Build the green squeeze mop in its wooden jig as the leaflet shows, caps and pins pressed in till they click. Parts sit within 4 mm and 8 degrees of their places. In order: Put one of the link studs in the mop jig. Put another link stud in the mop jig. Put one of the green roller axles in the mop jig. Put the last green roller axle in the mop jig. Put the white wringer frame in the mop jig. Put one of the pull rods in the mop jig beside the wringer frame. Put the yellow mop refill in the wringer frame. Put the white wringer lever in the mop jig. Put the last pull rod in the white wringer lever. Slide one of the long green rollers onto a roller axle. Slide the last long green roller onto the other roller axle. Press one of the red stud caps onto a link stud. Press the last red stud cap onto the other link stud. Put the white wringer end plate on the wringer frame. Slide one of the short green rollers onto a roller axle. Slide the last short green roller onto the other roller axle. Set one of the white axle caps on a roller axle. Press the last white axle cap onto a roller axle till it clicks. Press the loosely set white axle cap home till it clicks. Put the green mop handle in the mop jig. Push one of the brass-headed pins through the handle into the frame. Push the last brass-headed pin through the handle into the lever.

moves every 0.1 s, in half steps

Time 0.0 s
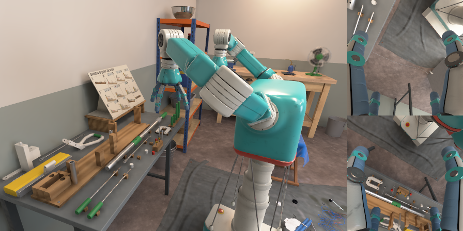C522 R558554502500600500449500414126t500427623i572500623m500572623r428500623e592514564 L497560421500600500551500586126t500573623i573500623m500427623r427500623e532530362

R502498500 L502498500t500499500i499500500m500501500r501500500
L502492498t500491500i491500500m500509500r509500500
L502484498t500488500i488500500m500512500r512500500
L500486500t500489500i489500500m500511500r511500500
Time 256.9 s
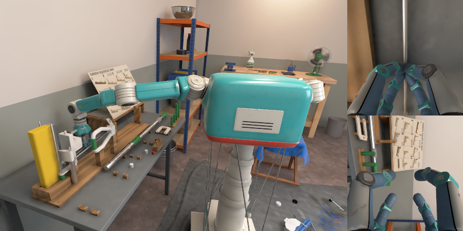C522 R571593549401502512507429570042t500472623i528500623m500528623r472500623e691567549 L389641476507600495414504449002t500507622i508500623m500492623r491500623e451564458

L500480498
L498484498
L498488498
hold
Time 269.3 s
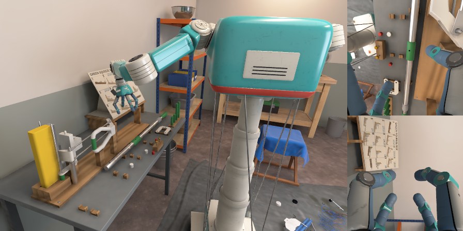C522 R571534550401502512507429570042t500472623i528500623m500528623r472500623e692510546 L448593489518597486414509450069t500546623i596500608m500464623r406500611e471533432

L574508597501502514500t500491500m500512500
L574508597501502514500t500488500m500507500
L574508597502502513500t500488500m500505500e466534585
L574506597502502513500t500488500m500504500e459524600
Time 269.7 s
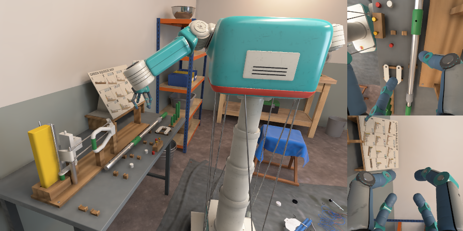C522 R571535550401502512507429570042t500472623i528500623m500528623r472500623e692510546 L463596511507599486412499452046t500533623i596500608m500474623r406500611e466540445

L574506595502502513500t500495500m500502500e457510614
L574506595502502513500t500491497i499500502m500516494r499500499e469516626
L572508595500502512500t500496500i501500500m500501500r498500498e479518638
L572508597499502514500t500491497i499500501m500512495e487512650
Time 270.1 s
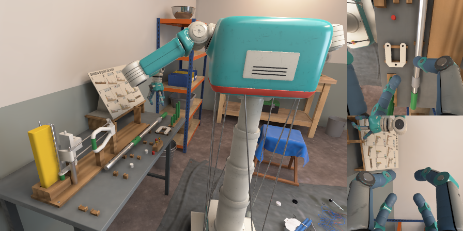C522 R571534550401502512507429570042t500472623i528500623m500528623r472500623e692510546 L479598533496599486412490454027t500524622i596500609m500483621r406500611e459543470

L572508597501502514500t500481492i495500504m500522487r501500500e498506654
L574508597502502513500t500500501i500500499m500495502r497500497e516510654
L574506595500502512500e536512649
L574506595500502512500i504500497r497500497e551510644
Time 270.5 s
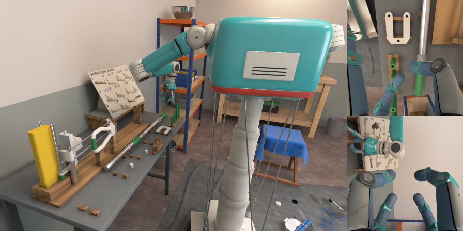C522 R571534550401502512507429570042t500472623i528500623m500528623r472500623e692510546 L495600555484598487413480456018t500518621i592500612m500486620r408500612e462544501

L572506595502502513500r497500497e561504633
R497496493 L568506586502502513500i503500497r497500497e566502618
L559504576502504511500i503500497
L549502564501502508500i502500498r497500497
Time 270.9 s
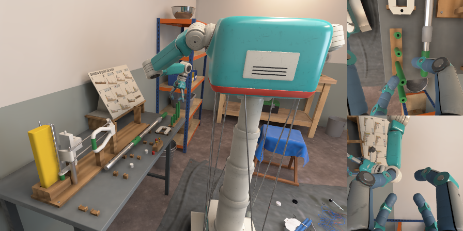C522 R571535550401502512507429570042t500472623i528500623m500528623r472500623e692510546 L509603574474596488414471458031t500522623i595500610m500478623r408500613e474545525

L541502552501502506500
L531502540501502506500
L523500529
L512498514
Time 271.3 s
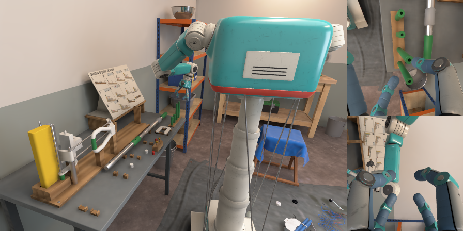C522 R571534550401502512507429570042t500472623i528500623m500528623r472500623e692510546 L516603584470594488415467458031t500522623i596500609m500478623r409500613e485546535

L504498503502500500500
hold
hold
hold
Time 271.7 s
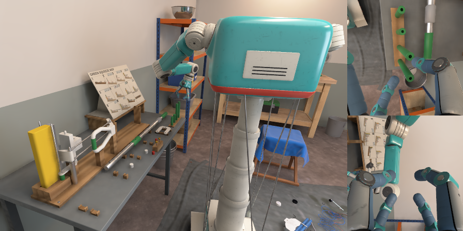C522 R571534549401502512507429570042t500472623i528500623m500528623r472500623e692510546 L517604585469594488415467458031t500522623i596500609m500478623r409500613e485546535

hold
L499496496
hold
L498496498
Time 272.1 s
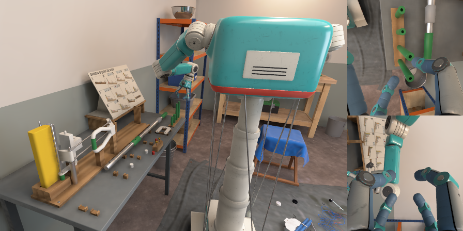C522 R571534549401502512507429570042t500472623i528500623m500528623r472500623e692510546 L517603585469594488415467458031t500522623i596500609m500478623r409500613e485546535

L498496498
hold
hold
L488516498500502502500
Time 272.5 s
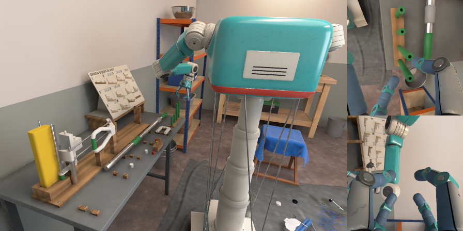C522 R571534550401502512507429570042t500472623i528500623m500528623r472500623e692510546 L516603585469594488415467458031t500522623i596500609m500478623r409500613e485546535

L478536498497502504500
L476546496
L479548494
L483540495
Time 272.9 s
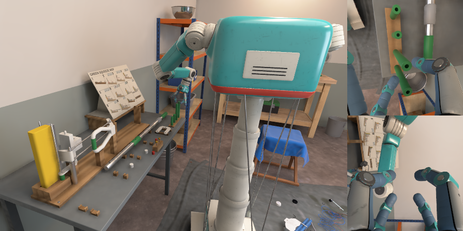C522 R571534550401502512507429570042t500472623i528500623m500528623r472500623e692510546 L512613584468594487415465460031t500522623i596500609m500478623r409500613e486548533

L489526494
R499496496 L495512495
hold
hold
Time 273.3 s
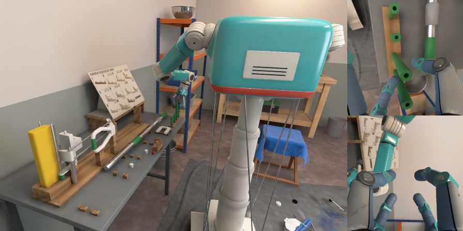C522 R571534550401502512507429570042t500472623i528500623m500528623r472500623e692510546 L510617584468594487415465460031t500522623i596500609m500478623r409500613e486549532

hold
hold
Lt500496500m500504500r495500495
Lt500495500m500505500
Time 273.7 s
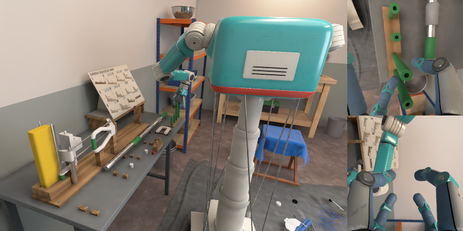C522 R571534550401502512507429570042t500472623i528500623m500528623r472500623e692510546 L510617584468594487415465460030t500522623i596500609m500478623r409500613e486549532

Lt500495500m500505500
Lt500495500m500505500
Lt500495500m500505500
Lt500495500m500505500
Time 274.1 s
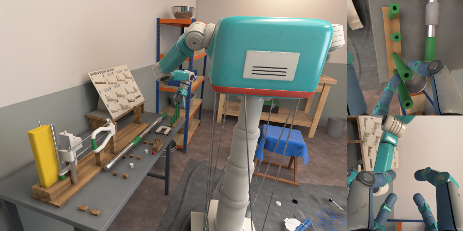C522 R571534550401502512507429570042t500472623i528500623m500528623r472500623e692510546 L510617584468594487415466460018t500515623i596500609m500484623r408500612e486549532

Lm500501500
L498498498t500497498i499500501m500506497r497500497
Lt500496497i495500504m500507496r499500499
Lt500495497m500509496r501500500
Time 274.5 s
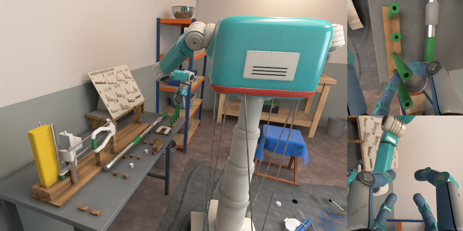C522 R571534550401502512507429570042t500472623i528500623m500528623r472500623e692510546 L510617584468594487415466460016t500514623i595500610m500485623r408500613e486549532

Li495500504m500508497
Li495500504r501500500
Lt500495498i495500504m500506498
L499492496
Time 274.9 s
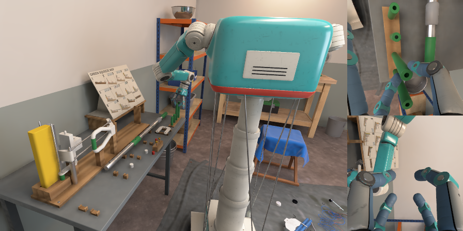C522 R571534550401502512507429570042t500472623i528500623m500528623r472500623e692510546 L510617584468594487415466460016t500514623i589500614m500485623r413500616e486549532

L499472496r496500497
L497448495
L485426493500498500500
L468416488500496500500
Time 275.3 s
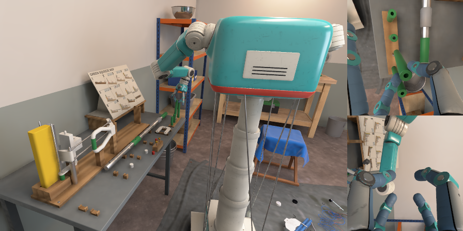C522 R571534550401502512507429570042t500472623i528500623m500528623r472500623e692510546 L509608584468594487416466459015t500514623i587500616m500485624r412500615e482546532

L440426483500494500500e452454493
L417442477500492500500e440442485
L407448473500490500500
L406450468500488500500
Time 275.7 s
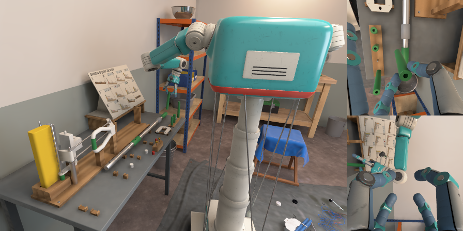C522 R571534550401502512507429570042t500472623i528500623m500528623r472500623e692510546 L493594580469594486418466454015t500513623i587500616m500485624r411500615e468534526

L407452465500488502500
L408456461500490502500m500508497
L408458457500490500500
L409458453500490500500
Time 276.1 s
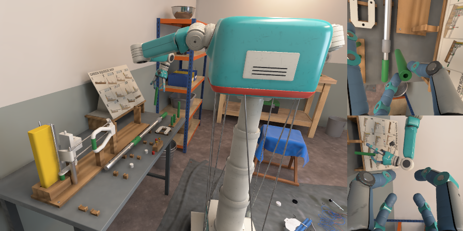C522 R571534550401502512507429570042t500472623i528500623m500528623r472500623e692510546 L473584572470594483423465447015t500513623i587500616m500485624r411500615e456523515

L410460449500490500500
L410460445500488500500
L413462441500488500500
L416464438500490502500
